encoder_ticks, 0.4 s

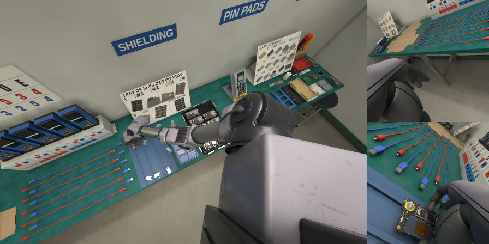R joints 23 2 55 32 -49 -52, 568 -222 8, 2 1 -100, 80 59 2, 29, tips 15 16 109, 24 77 110, 5 43 74, -11 40 66, -27 38 59. L joints -43 43 134 9 -52 37, 299 359 194, 0 0 -100, -100 0 0, 96, tips 15 12 123, 26 -105 124, 5 -106 125, -16 -106 122, -40 -102 103. Torso joints 614. Base. Head -76 66. Camera 174 -58 900, 10 -40 -91, -97 -24 0
2309,2072,2669,2409,1485,1460,29,15,16,109,24,77,110,5,43,74,-11,40,66,-27,38,59,1561,2533,3577,2148,1453,2467,96,15,12,123,26,-105,124,5,-106,125,-16,-106,122,-40,-102,103,614,0,0,2048,1184,2797

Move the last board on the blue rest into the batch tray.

2308,2071,2670,2407,1485,1461,24,15,20,109,24,73,110,5,43,74,-12,40,65,-27,38,59,1561,2533,3577,2147,1453,2467,96,15,12,123,26,-105,124,5,-106,125,-16,-106,122,-40,-102,103,614,0,0,2048,1184,2797
